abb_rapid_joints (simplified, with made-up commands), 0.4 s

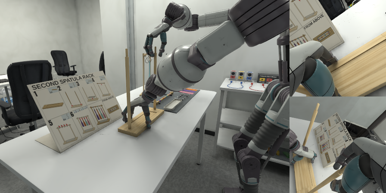R joints 96 26 -87 110 56 -70 54, 630 128 364, 0 -1 -100, 82 57 -1, 28, tips 22 36 153, 33 84 154, 9 85 154. L joints 76 58 -102 93 35 -29 57, 682 328 20, 1 -1 -100, -97 22 -1, 107, tips 21 7 153, 30 -123 156, 6 -119 155. Torso joints 550. Base. Camera 420 1089 420, 27 -91 -30, -96 -28 -1
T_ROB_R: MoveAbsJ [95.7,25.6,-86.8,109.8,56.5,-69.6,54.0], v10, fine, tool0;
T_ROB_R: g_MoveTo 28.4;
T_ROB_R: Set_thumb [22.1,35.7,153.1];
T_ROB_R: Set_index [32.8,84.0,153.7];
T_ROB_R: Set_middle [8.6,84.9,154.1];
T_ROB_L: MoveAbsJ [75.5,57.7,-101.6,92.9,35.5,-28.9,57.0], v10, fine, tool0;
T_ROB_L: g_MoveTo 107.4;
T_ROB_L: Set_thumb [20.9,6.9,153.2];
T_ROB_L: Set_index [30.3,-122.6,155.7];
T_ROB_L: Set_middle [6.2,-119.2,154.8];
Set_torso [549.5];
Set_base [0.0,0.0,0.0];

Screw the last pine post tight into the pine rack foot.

T_ROB_R: MoveAbsJ [104.1,27.7,-96.9,102.7,85.6,-47.3,9.8], v150, fine, tool0;
T_ROB_R: g_MoveTo 29.4;
T_ROB_R: Set_thumb [21.3,33.1,153.6];
T_ROB_R: Set_index [34.1,82.4,155.0];
T_ROB_R: Set_middle [9.3,82.9,154.3];
T_ROB_L: MoveAbsJ [75.9,57.2,-102.5,92.0,37.2,-28.9,55.7], v20, fine, tool0;
T_ROB_L: g_MoveTo 92.7;
T_ROB_L: Set_thumb [18.6,-10.8,155.4];
T_ROB_L: Set_index [30.2,-116.9,156.7];
T_ROB_L: Set_middle [5.4,-112.7,155.4];
Set_base [0.1,-0.1,0.0];
